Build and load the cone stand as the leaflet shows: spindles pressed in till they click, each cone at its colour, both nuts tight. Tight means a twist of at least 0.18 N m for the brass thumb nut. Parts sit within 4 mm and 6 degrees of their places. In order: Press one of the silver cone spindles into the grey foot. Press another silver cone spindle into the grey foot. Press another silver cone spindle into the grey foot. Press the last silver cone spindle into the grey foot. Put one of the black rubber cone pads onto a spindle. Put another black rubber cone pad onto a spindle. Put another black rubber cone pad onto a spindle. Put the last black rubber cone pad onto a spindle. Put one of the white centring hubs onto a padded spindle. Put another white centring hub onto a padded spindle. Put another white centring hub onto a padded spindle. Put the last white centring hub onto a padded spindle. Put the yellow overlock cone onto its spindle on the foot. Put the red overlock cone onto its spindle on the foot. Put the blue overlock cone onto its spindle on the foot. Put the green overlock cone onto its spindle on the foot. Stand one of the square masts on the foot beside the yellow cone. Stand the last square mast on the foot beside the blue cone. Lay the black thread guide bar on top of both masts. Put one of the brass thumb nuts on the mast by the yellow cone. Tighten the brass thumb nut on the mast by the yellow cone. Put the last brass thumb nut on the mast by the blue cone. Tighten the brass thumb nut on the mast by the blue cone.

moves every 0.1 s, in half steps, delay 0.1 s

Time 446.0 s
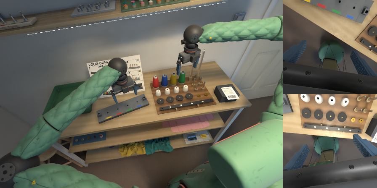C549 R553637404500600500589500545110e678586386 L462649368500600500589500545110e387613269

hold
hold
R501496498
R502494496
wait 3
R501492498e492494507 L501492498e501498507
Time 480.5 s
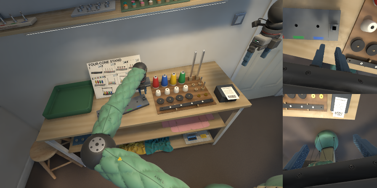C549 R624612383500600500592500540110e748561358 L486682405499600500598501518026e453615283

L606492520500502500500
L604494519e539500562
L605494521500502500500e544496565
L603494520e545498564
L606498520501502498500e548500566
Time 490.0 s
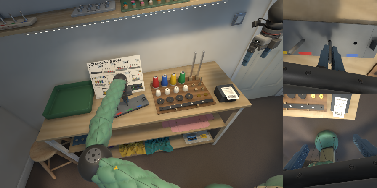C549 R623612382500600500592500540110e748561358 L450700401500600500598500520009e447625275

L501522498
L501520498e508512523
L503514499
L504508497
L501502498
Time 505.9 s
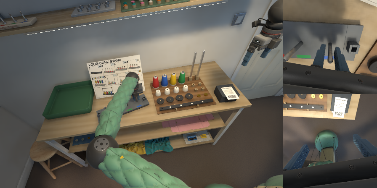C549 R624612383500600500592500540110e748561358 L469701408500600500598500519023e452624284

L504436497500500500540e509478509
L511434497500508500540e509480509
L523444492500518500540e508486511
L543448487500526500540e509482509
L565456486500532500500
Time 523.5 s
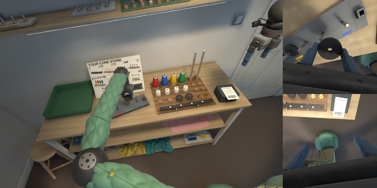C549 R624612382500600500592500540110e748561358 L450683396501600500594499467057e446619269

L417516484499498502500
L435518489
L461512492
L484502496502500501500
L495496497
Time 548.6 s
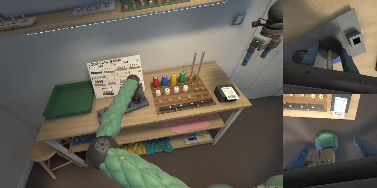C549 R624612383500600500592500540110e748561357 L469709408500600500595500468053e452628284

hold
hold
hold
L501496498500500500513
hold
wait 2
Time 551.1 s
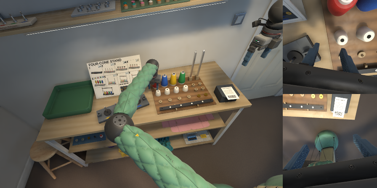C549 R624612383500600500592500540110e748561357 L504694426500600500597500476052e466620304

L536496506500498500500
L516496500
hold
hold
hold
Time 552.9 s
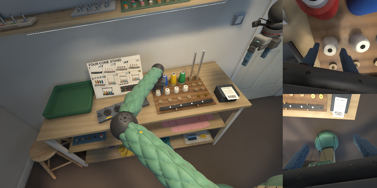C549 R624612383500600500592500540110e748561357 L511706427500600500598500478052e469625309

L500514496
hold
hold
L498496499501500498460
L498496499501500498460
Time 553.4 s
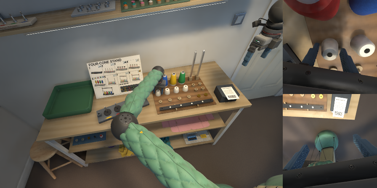C549 R624612383500600500592500540110e748561357 L511710427500600500598500478052e469627310

L499498497500500500460
L499498497500500500460
L499496497500500500490
L499496497500500500490
L499496497500500500490
L499498497
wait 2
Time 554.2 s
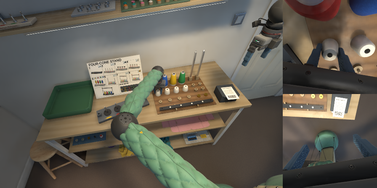C549 R624612383500600500592500540110e748561357 L511710427500600500598500478039e469627310

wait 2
L497486496
L490472492
L469458485
L449450476
L432444467e478482470
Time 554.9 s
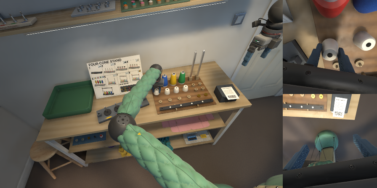C549 R624612383500600500592500540110e748561358 L507703425500600500598500478039e468625307

L422438464e476478464
L415438464e476484461
L413444463e478488465
L412450465e480492466
L410456464e481500469
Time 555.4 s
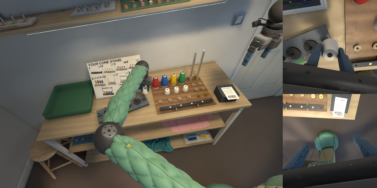C549 R624612382500600500592500540110e748561357 L482687416500600500598500478039e457618291

L404462463e481498464
L403470460e482502470
L404476458e483504468
L405480457e484510471
L403486456e486510472
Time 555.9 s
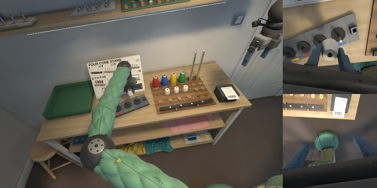C549 R624612382500600500592500540110e748561358 L455680405501600500598499478039e450617278

L403492456500498500500e488512477
L404500454500496500500e488512475
L405508452499494502500
L405512452501494503500
L411516455502494501500
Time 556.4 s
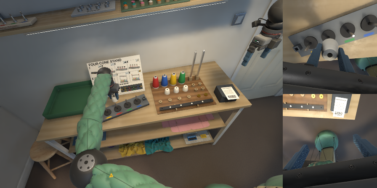C549 R623612382500600500592500540110e748561358 L428681393500600500598500482039e445620267

L421516461e496514495
L441514470499496502500e501510503
L465506481
L483502489
L496496495
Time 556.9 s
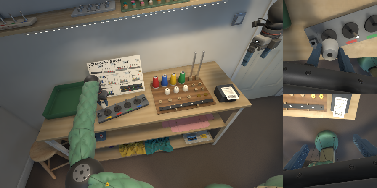C549 R623612382500600500592500540110e748561357 L413685387500600500599500485039e443622263

hold
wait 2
L503496499
L504496500
L506494501
hold
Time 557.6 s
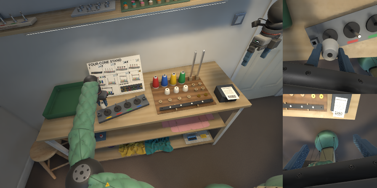C549 R623612382500600500592500540110e748561358 L413685387500600500599500485039e443622263

hold
hold
L503506499
L504516497
L504522497
L503524499
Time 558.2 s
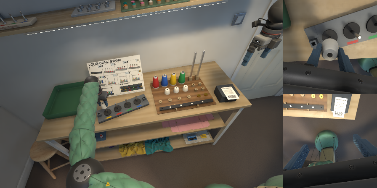C549 R623612382500600500592500540110e748561358 L413687387500600500599500485039e443623263

L503538499
L503550499e505524523
L503552499e505526523
L503540499e505526519
L504528497e505518523
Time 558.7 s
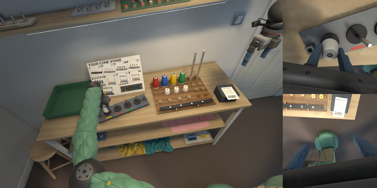C549 R623612382500600500592500540110e748561358 L413701387500600500599500485039e443629264

L504514497
L503504499
hold
hold
L503496499500500500512
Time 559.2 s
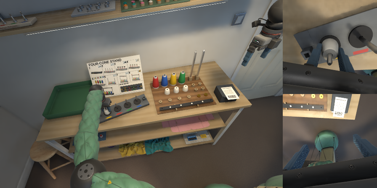C549 R623612382500600500592500540110e748561358 L413704387500600500599500485039e443629264

hold
hold
hold
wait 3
L504478497
L504460497
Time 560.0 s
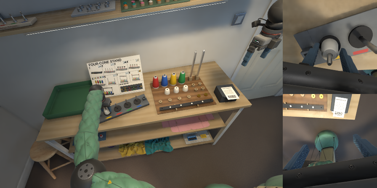C549 R623612382500600500592500540110e748561358 L413703387500600500599500485051e443629264

L503440499
L506430501
L523430508e511474522
L541436516
L569450529500498500500
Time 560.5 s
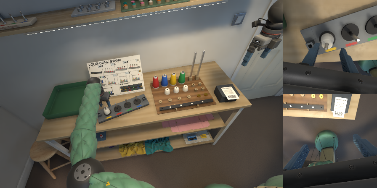C549 R623612382500600500592500540110e748561357 L416688388500600500599500485051e443624263

L591468539500496500500
L600486539500494500500e519490549
L604494539500492500500e520490550
L605496537500490500500e521498553
L604498535500490500500e522500551
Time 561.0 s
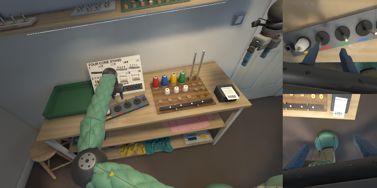C549 R623612383500600500592500540110e748561358 L444683399500600500600500491051e447618272

L606500536500492500500e525500557
L608502537501492498500e526504560
L608504537501492498500e529506564
L601506536500492500500e531504563
L604508535500492500500e535504565
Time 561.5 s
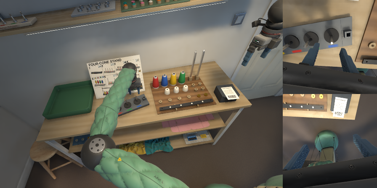C549 R624612382500600500592500540110e748561358 L474685410500600500600500499051e453617284

L602508534500490500500e538502567
L604510535501490498500e540506568
L603510536501492498500e542512569
L601512536500492500500e547510572
L601514536500492500500e550512571
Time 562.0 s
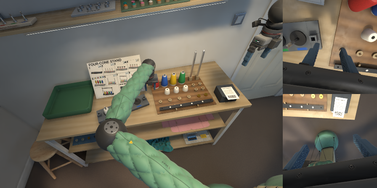C549 R624612383500600500592500540110e748561357 L502688420500600500600500508051e463616300

L601516536500492500500e553516570
L597516535501494498500e554518568
L587512530501496498500e549516559
L568508522e544514552
L542506514
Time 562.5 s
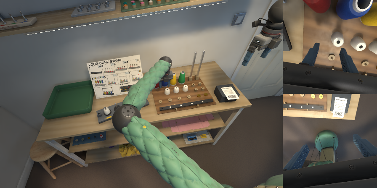C549 R624612383500600500592500540110e748561357 L526693428500600500599500513051e473617312

L519502506
L507498499
hold
hold
hold
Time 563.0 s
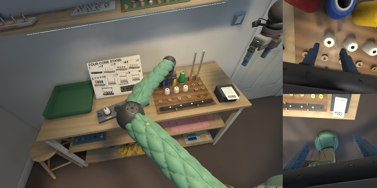C549 R624612383500600500592500540110e748561357 L530693430500600500599500513051e477618316

hold
hold
L496498495
L494498494
hold
hold
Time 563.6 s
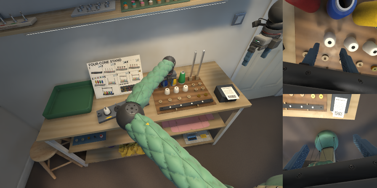C549 R624612383500600500592500540110e748561357 L530694430500600500599500513051e476618315

hold
L501514498
L500534500
L498552499
L499562497e511538517
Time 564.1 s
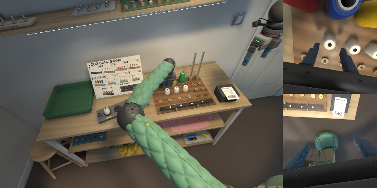C549 R624612383500600500592500540110e748561357 L530699430500600500599500513051e477620316

L499554497
L499534497
L502514496
hold
L499496497
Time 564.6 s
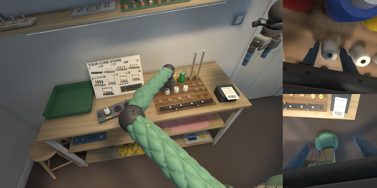C549 R624612383500600500592500540110e748561357 L530710430500600500599500513051e477626317

L498496499502500501460
L499498497500500500460
L499498497500500500460
L499496497500500500460
L499496497500500500490
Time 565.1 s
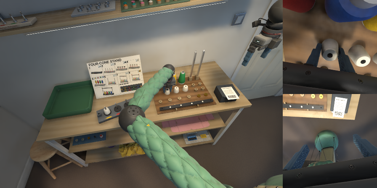C549 R624612383500600500592500540110e748561357 L530710430500600500599500513040e477626317

L499496497500500500490
L499496497500500500490
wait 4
L497486496
L489476494
L469466485
L448458478e480490478
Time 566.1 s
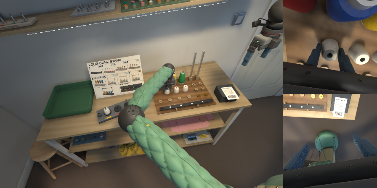C549 R624612383500600500592500540110e748561357 L528707429500600500599500513040e475624315

L428452469e471486466
L419450464e468484459
L413450463e467488457
L413452463e469492458
L409456461e468496455
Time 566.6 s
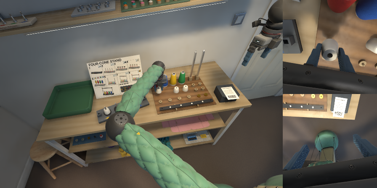C549 R624612382500600500592500540110e748561357 L507694421500600500599500513040e464618301

L412460461e472496459
L406462459e473496458
L409466459500498500500e475498459
L409470459500496500500e477502462
L405472461500496500500e479506463
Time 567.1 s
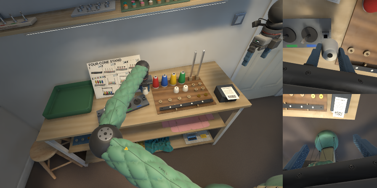C549 R624612383500600500592500540110e748561357 L482684411501600500599499514040e454615285

L402476462500496500500e482506467
L406482464499496502500e486506472
L401490464499494502500e487510474
L405498466e488516480
L403504465502496501500e488518477
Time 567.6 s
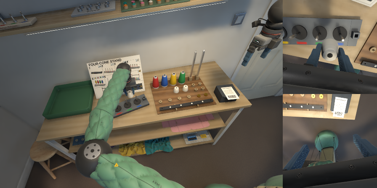C549 R624612382500600500592500540110e748561358 L455680401500600500598500518040e448616273

L406512467e491520488
L422516471e495520497
L437514477e497520505
L464508487e501514510
L485502494
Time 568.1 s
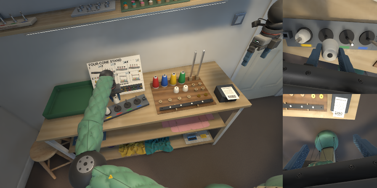C549 R623612382500600500592500540110e748561357 L434684395501600500598499520040e445619268

L497498496
hold
hold
hold
hold
hold
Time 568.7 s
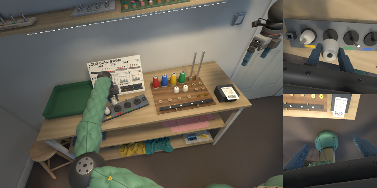C549 R623612382500600500592500540110e748561357 L431685394500600501598500520040e445620267

L504494500
L506494501
hold
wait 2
L502506496
L502516496
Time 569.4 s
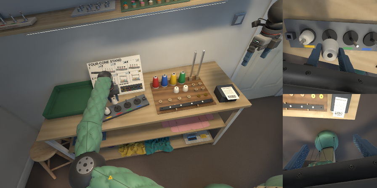C549 R623612382500600500592500540110e748561357 L432685394500600501598500520040e445619267

L502522496
L501526498
L501540498
L503550499e505524523
L503550499
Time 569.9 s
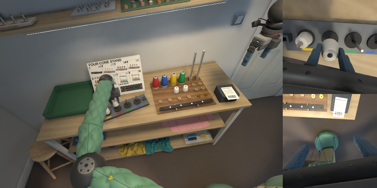C549 R623612382500600500592500540110e748561357 L432695394500600501598500520040e445624268

L504542497
R504498497 L504530497
L503514499
L501504498
L503498499
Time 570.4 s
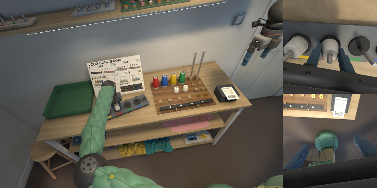C549 R623612382500600500592500540110e748561358 L432704394500600501598500520040e444627268

hold
hold
L501496498500500500511
hold
hold
hold
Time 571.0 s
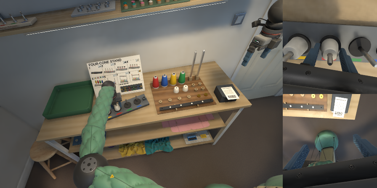C549 R623612382500600500592500540110e748561358 L432705394500600501598500520051e444628268

hold
hold
L503478499
L503460499
L504444497e507480516
L508432498
